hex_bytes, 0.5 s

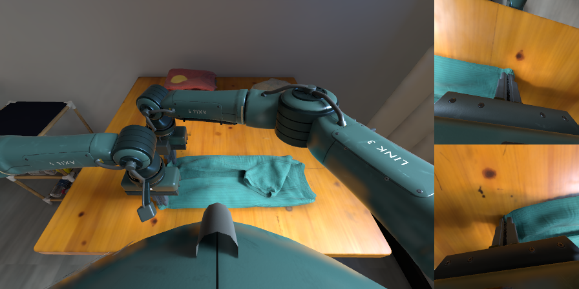R -139 441 336, -1 100 0, 100 1 0, 3. L -140 441 204, -1 100 1, -100 -1 0, 2. Base. Head 0 48. Camera 1209, 0 74 67, 100 0 0

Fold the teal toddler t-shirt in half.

8069474B98CF80D800F7D7F66BB4C77398047FFF8A800800800800800
